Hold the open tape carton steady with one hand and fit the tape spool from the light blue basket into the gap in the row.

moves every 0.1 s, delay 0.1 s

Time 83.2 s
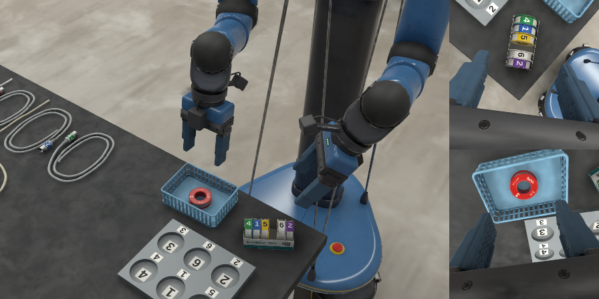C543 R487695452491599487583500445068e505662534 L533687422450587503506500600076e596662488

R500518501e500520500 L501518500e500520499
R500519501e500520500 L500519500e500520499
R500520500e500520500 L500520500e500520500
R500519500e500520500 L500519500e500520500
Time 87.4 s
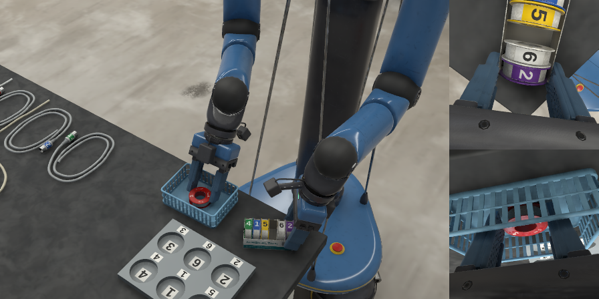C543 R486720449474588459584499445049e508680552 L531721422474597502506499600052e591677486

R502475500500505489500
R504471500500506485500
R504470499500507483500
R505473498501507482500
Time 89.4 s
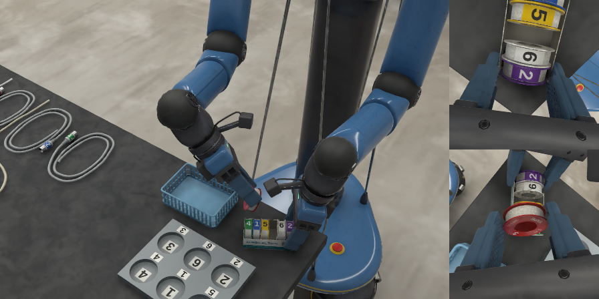C543 R514699428565574480509467406049e497670514 L531721422474597502506499600052e591677486

R514500488511504485500
R513502490511504486500
R510504493511503487500
R507505496512503487500
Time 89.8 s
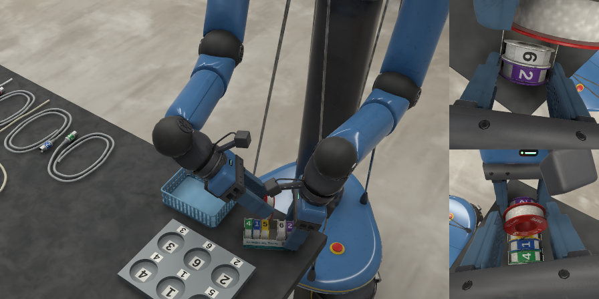C543 R520699423577562487498482402049e496666508 L531721422474597502506499600052e591677486

R504505499511502489500
R502504500508501491500
R501502500504501495500
R500501500
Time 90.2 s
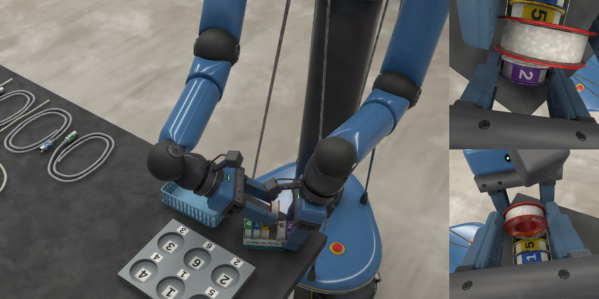C543 R522702422587549494493500400049e493661502 L531721422474597502506499600052e591677486

hold
hold
R500502500
R500504500
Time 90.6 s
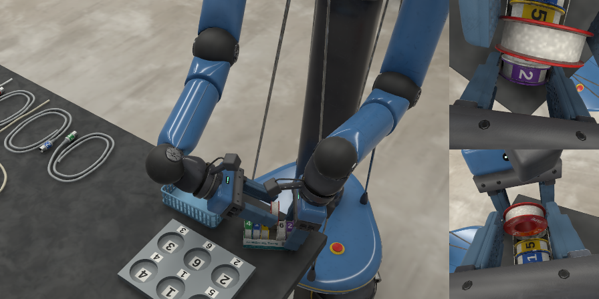C543 R522702422587549494493500400049e493661502 L531721422474597502506499600052e591677486

R500505500
R500505500
R500505501501500500500
R500504501
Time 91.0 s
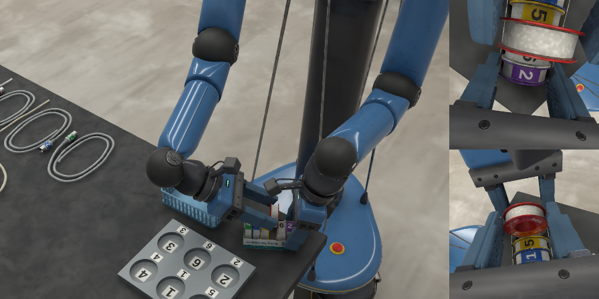C543 R522705422587549494493500400049e493661501 L531721422474597502506500600052e591677486

R500502500
hold
hold
R501501500
R501504500499500500500
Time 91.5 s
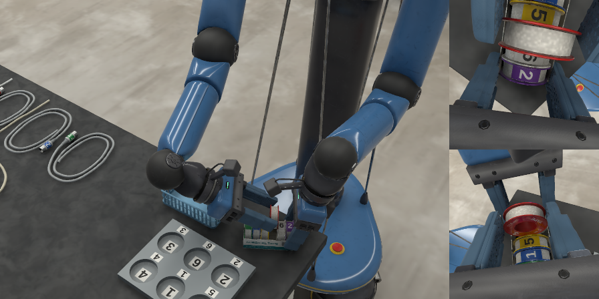C543 R522705422587549494493501400049e493661501 L531721422474597502506500600052e591677486

R500509500
R500513501
R500515500
R500515500
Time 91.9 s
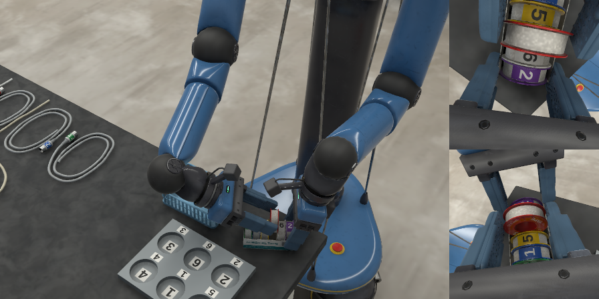C543 R523710422587548494493500400049e493660500 L531721422474597502506499600052e591677486

R500510500
R500505500500501501519
R500502500
R500501500500500500500
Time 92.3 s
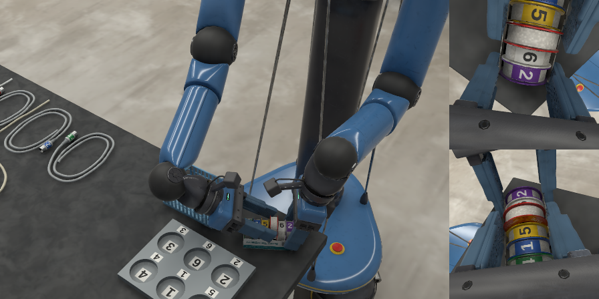C543 R523714422587549493492500400049e492659499 L531721422474597502506500600052e591677486

R500500500
hold
hold
hold
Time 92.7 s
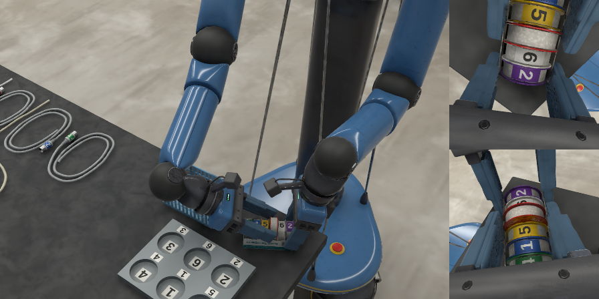C543 R523714422587549493492500400052e492659499 L531721422474597502506500600052e591677486

hold
hold
hold
L500500501500500500524
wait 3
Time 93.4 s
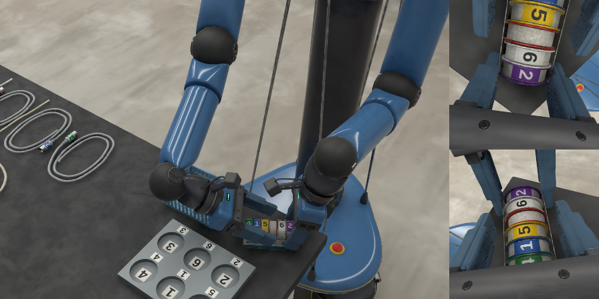C543 R523714422587549493493500400068e492659499 L531721422474597502506499600057e591677486

hold
hold
R500497500 L501497500
R499492500 L501493500
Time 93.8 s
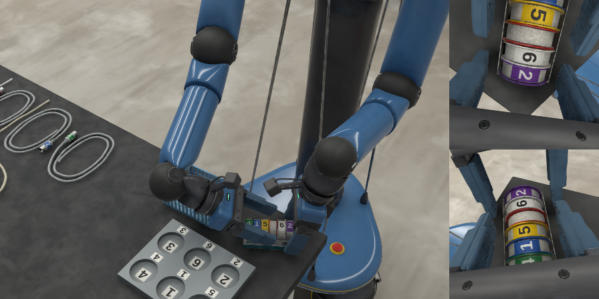C543 R523714422587549493493500400068e492659499 L531721422474597502506499600076e591677486

R494482501 L506482499
R485468502 L515467498
R476462502 L524462498
R470466503 L531467498
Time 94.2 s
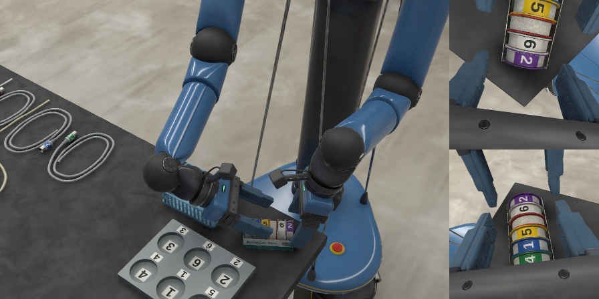C543 R518704423587549493492500400068e491661502 L536711421474597502506500600076e592677485

R473476502 L528477498
R483489501 L518489499
R491497500 L509497499
hold
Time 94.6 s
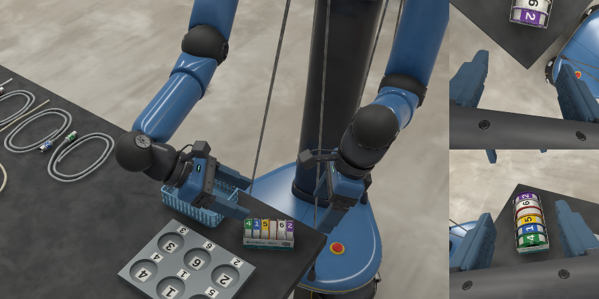C543 R508695423587549493492500400068e487659501 L546702421474597502506500600076e594677485

hold
R501500501
hold
hold
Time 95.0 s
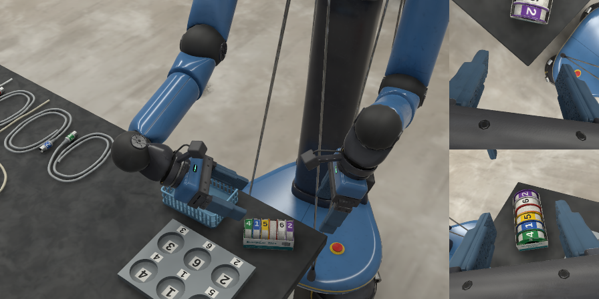C543 R508695423587549493492500400068e487659501 L546702421474597502506499600076e594677485

hold
hold
hold
hold
